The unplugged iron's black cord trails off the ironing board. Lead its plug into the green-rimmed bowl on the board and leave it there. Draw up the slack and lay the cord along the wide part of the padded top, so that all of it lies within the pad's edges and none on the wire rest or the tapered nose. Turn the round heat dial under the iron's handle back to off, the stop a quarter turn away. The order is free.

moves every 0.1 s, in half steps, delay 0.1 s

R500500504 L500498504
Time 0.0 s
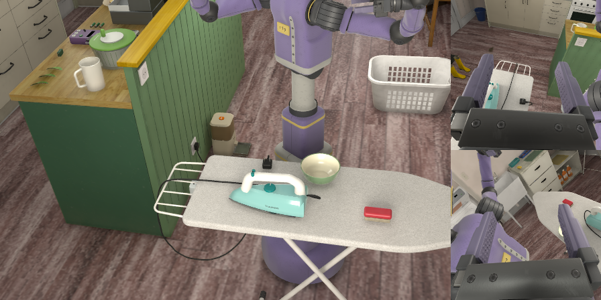C538 R484667683572507431435540435068e462711742 L577668627400507507507504600068e627709659

L500500504
R500506504e500506500 L500506504e500504502
R500514504e498514502 L500514504e502510504
R500522506e498520502 L500520504e502518504
R500528506e498528502 L500526506e500524502
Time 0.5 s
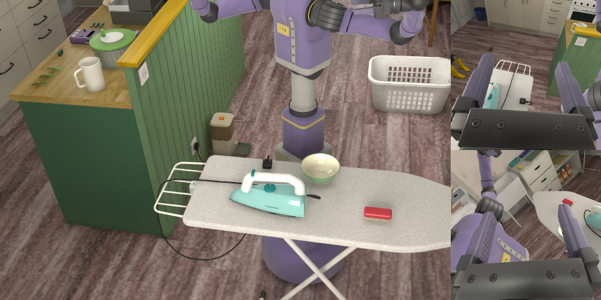C538 R484669683572507431435540435068e462713742 L577670627400507507507504600068e627710660

R502534504e498534500 L500534506e500532502
R502540504e498540500 L502540504e500538500
R500546504e498544502 L500544502e500542502
R500552504e500548504 L500550504e500544506
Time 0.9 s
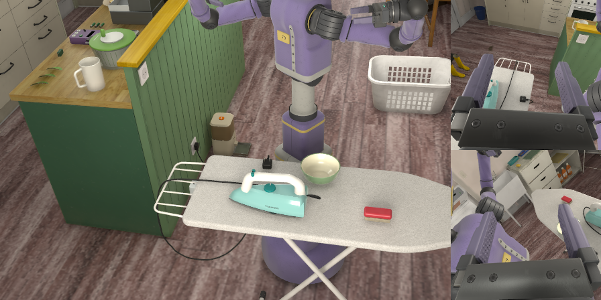C538 R484677683572507431435540436068e461721743 L577678627400507507507504600068e627717660

R500548504e500546504 L500548504e500542506
R500540504e498540502 L500540504e500538502
R500540504e498540500 L500540504e500538500
R500542504e498542498 L500542504e500540500
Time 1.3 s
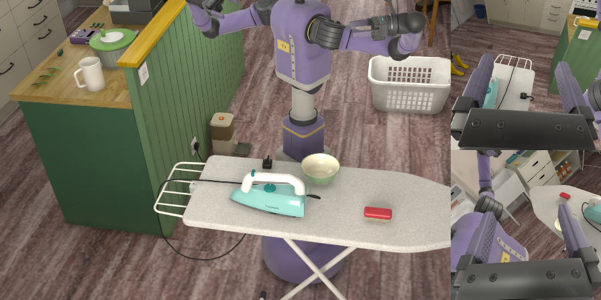C538 R484687683572507431435540435068e461731744 L577689627400507507507504600068e627727662

R500542504e498542498 L500542504e498540500
R500542504e498542500 L500540504e498540500
R500538504e498540500 L500538504e498538500
R500536504e498538498 L500536504e498536498
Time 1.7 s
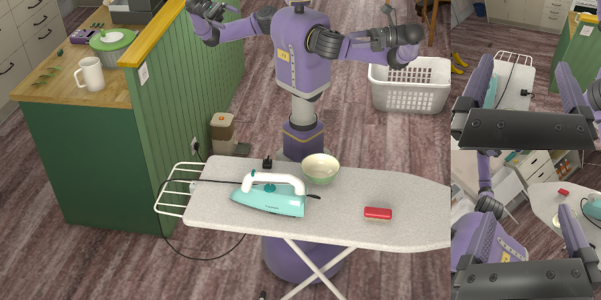C538 R484697683572507431435540435068e461740744 L577698627400507507507504600068e627736662

R500536504e498538498 L500536504e498534498
R500536504e498538500 L502536504e498534500
R502536504e498536500 L502536504e498534500
R502534504e498536500 L500532504e498532498
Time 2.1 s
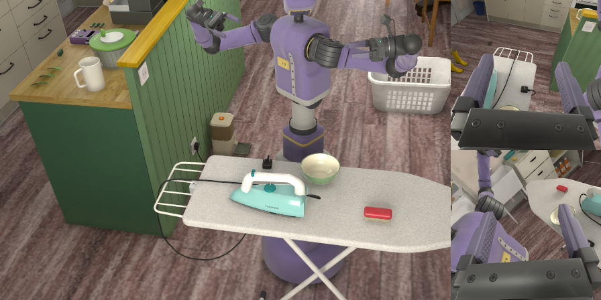C538 R484707683572507431435540436068e460751744 L577708627400507507507504600068e627746662

R500534504e498536498 L500532504e498532498
R500536504e498536500 L500536504e498534500
R500534504e498534500 L500534504e498534498
R500530504e496532498 L500530504e498530496
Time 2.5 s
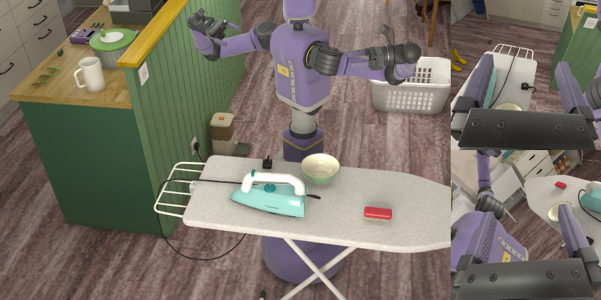C538 R484714683572507431435540436068e460757744 L577715627400507507507504600068e627752663

R500536504e496538498 L500534504e498534498
R500542504e498544498 L500540504e498540498
R500540504e498542498 L500540504e498538498
R502536504e496538498 L500536504e498536498
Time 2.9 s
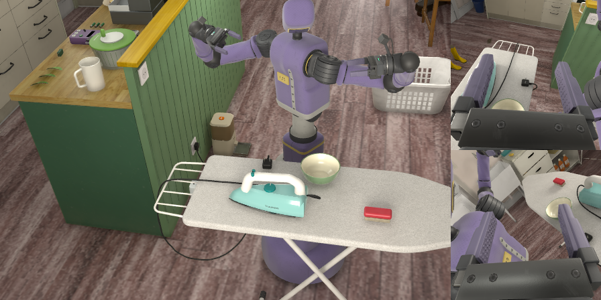C538 R484722683572507431435540436068e459765744 L577723627400507507507504600068e626760663

R502538504e496540498 L500536504e498538496
R500542504e496544500 L500542504e496540498
R500542504e496542498 L500542502e496540498
R500540504e496542498 L500540504e496540498
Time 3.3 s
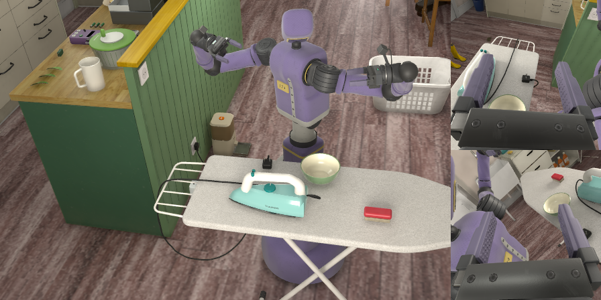C538 R484732683572507431435540435068e458777745 L577733627400507507507504600068e626771663

R500540504e496542498 L500540504e496540498
R500540504e496542498 L502540504e496540498
R500540504e496542500 L502540504e496540498
R502540504e496542500 L500540504e496540498
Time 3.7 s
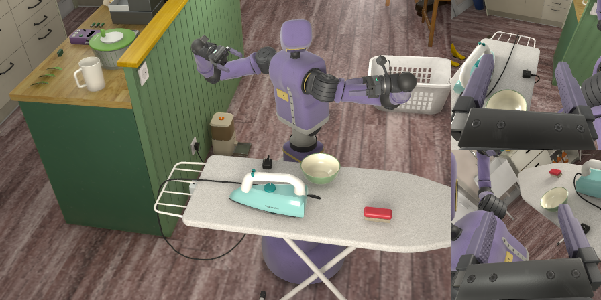C538 R484740683572507431435540436068e458784745 L577741627400507507507504600068e625778663

R502538504e496540498 L500538504e496538498
R500536504e496538498 L500536504e496536498
R500534504e496536498 L500532504e496534496
R502528504e494532496 L502526504e496530494
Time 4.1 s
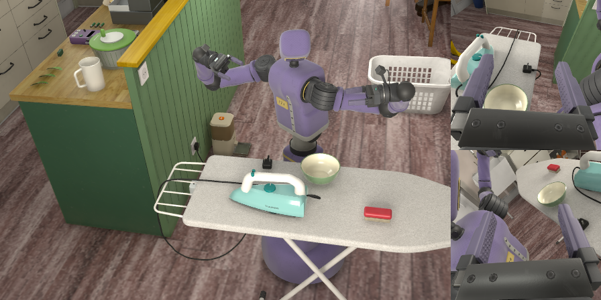C538 R484749683572507431435540436068e457793745 L577750627400507507507504600068e625787663

R502520504e494524494 L502518504e496524494
R500512504 L500512504e498516494
L500506504
R502500504
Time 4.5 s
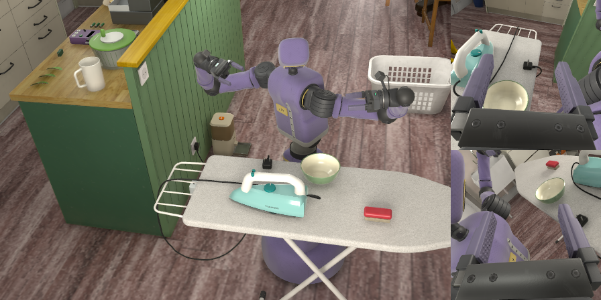C538 R484754683572507431435540436068e456798744 L577755627400507507507504600068e624793662

hold
hold
E499500
E486498
E460495
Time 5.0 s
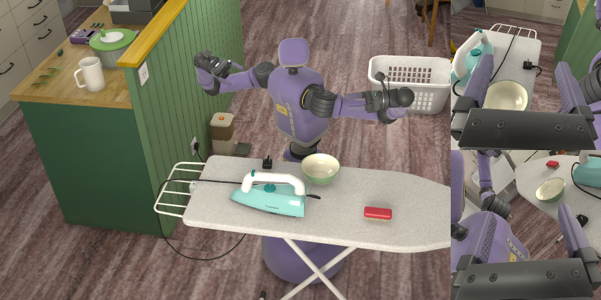C538 R484754683572507431435540435068e456798744 L577755627400507507507504600068e624793662

E432492
E417490
E424491
E449494
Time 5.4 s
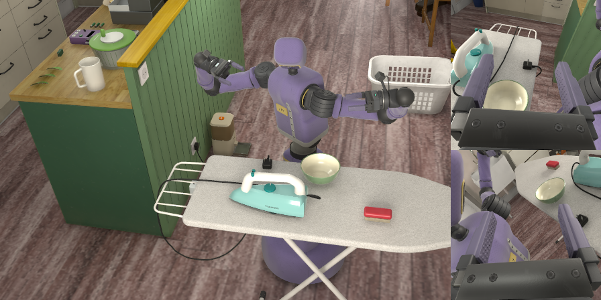C538 R484754683572507431435540435068e456798744 L577755627400507507507504600068e624793662

hold
hold
hold
hold
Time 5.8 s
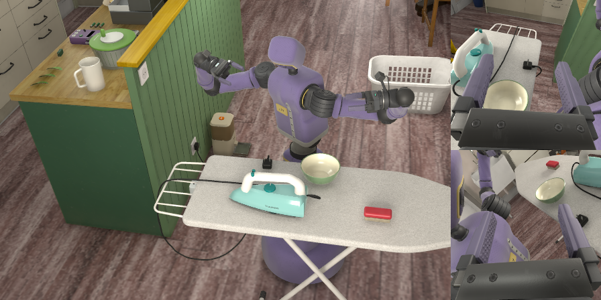C538 R484754683572507431435540435068e456798744 L577755627400507507507504600068e624793662

hold
hold
R499512498501500506466 L491500495500498500486
R497530490501498515500 L477500485500494500500
R494554478503496530500 L454502469501490497500
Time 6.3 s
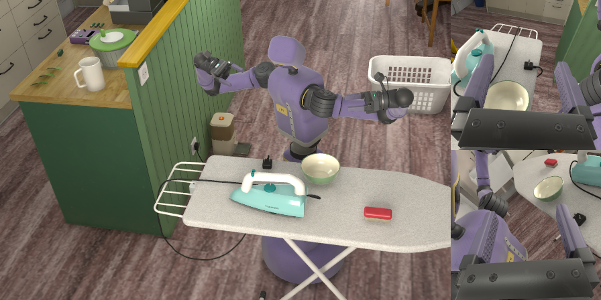C538 R484756682572510432434538435056e456798744 L576755626400507506506504600060e624793662

R491574469505494542500 L435506454503486496500
R488586461504492549500 L420508441503482496500
R484592459506492553500 L410510435503480496500
R478590460507494555500 L404512436503478496500
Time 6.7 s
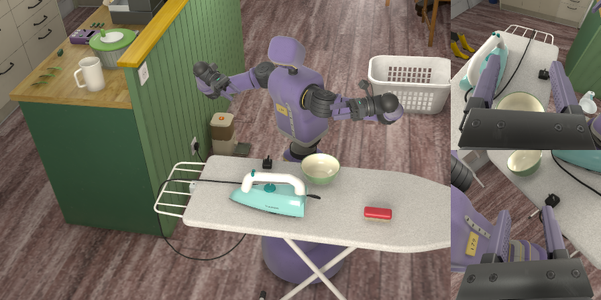C538 R482773674568535436428517432034e456799740 L560757614401510495495502600054e623790657

R472588460507494555500 L400514442503476496500
R466584461507494555500 L398518450503474496500
R459578462504494554500 L397522457503472496500
R455568462505494551500 L401524466503472496500
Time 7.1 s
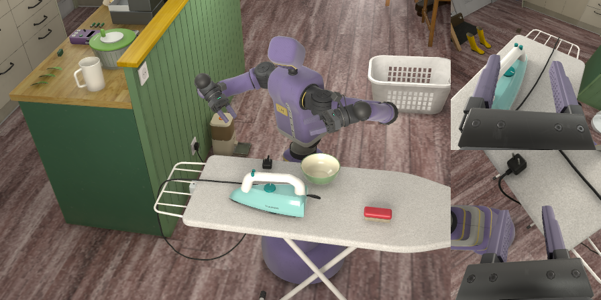C538 R474795663548566442432487428034e456800733 L535762600404514475475500597054e617781646

R456560464506494548500 L404526476503474496500e458462451
R457550467504496545500 L417530485503474496500e458470454
R459540471504496540500 L431532496503474496500e457478458
R463534474502496537500 L437532504503476496500e446512444
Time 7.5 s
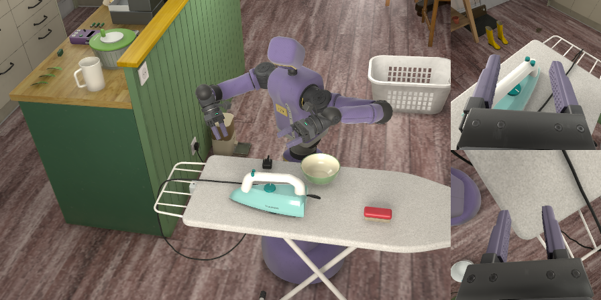C538 R465806656528580447441471425034e457799728 L517768595411518459458499591054e611775639

R456534470502496541500 L451546508505468496500
R445536460503494547500 L473562513506454495500
R438534455503494552500 L493568521506446495500
R436528456505494556500 L503572530507444492500
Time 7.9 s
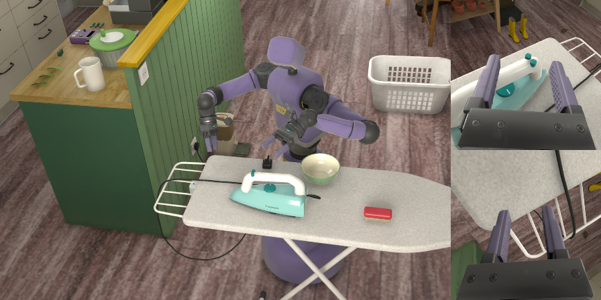C538 R454814647503587451457456421034e458797723 L508780597426524437435498576054e597786626

R438520455504494554500 L508572525507446492500
R441514456503494552500 L511572513508450489500e421544488
R449510463502494546500 L510562502506460490500e454500489
R463504474502496532500 L509542496504472494500e475472490
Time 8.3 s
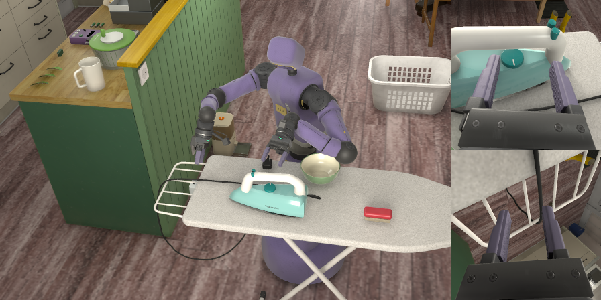C538 R440819637471584454481448417034e461794714 L510796601457532416411498545054e578803620

R480502485500498518500 L508524494503482496500e488476493
hold
hold
hold
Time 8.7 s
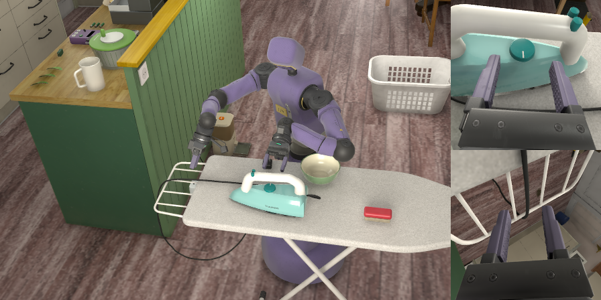C538 R436820634462580454489447416034e463794710 L511800599467534412406500535054e575799619

hold
hold
R503498505 L501498506
R504496507
hold
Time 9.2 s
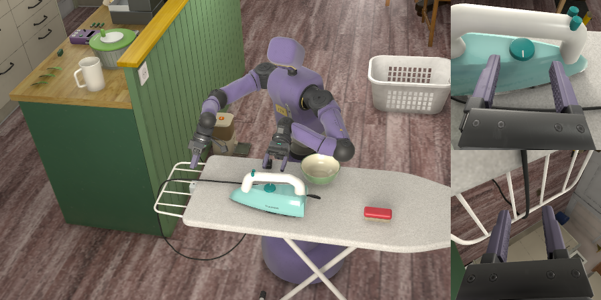C538 R436820634463580454489446416034e462794711 L511800600467534412406500535054e575799619

hold
hold
L499504494500508500500
L498514483500520500500
L494524470500530500500
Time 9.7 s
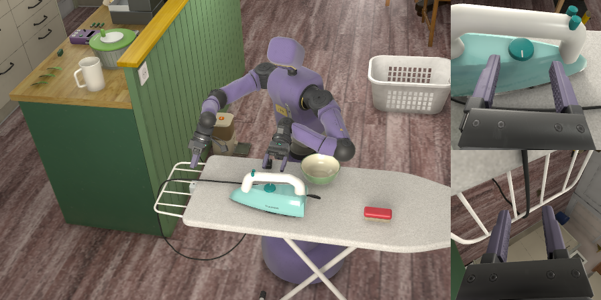C538 R436820634463580454489446416034e462794711 L510801599465534413407500537054e577798619

L491528462500536500500
L487526464500530500500
L485520469500518500500
L484514477500508500500
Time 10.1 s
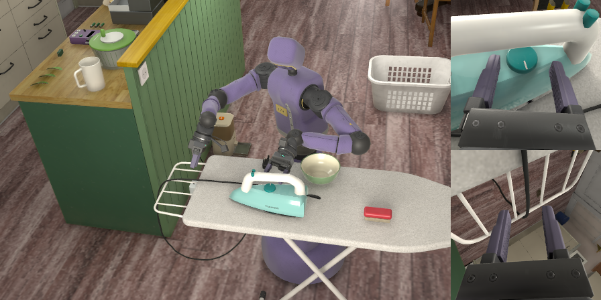C538 R437820634463580454489446416034e462794711 L508807591446534423418500557054e590794622

L488510484500504500492
L494504492
hold
L500498504498500501492
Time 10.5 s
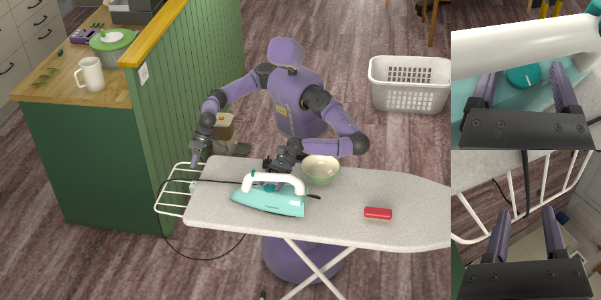C538 R437820634463580454489446416034e462794711 L505809586443535425420500561050e589795622

L500498504498500501492
L500498504500500500492
R500500504
hold
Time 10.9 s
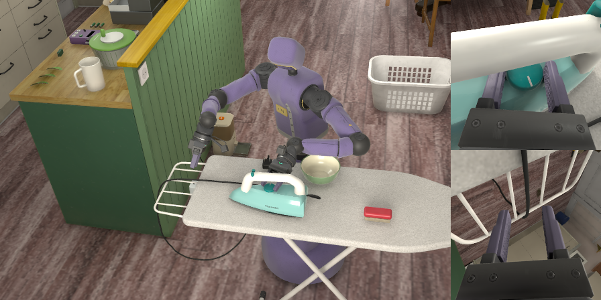C538 R437820634463580454489446416034e462794711 L506809586443534425420500560040e589795622

L498498505500500500492
hold
hold
hold
L500498504500496500500
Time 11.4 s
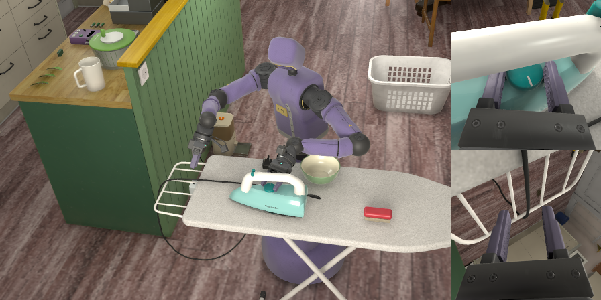C538 R437820634463580454489446416034e462794711 L506809586443534425420500560040e589796622

L500498504500492500500
L495498507500490500500e477484489
L498498505500488500500e476462487
L501500502500480500500e471454485
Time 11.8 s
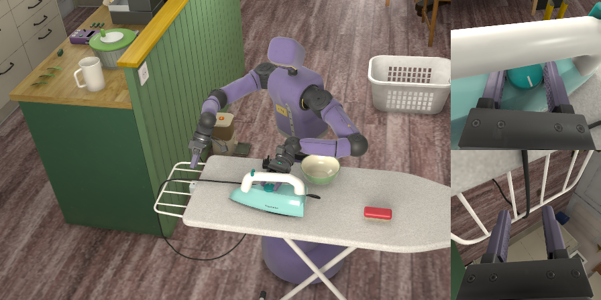C538 R437820634463580454489446416034e462794711 L505809586448534422416500555040e585792620

L504500500500470500500
L504498500500466500500e446484486
L504498500499462498500
L503500501499460498500
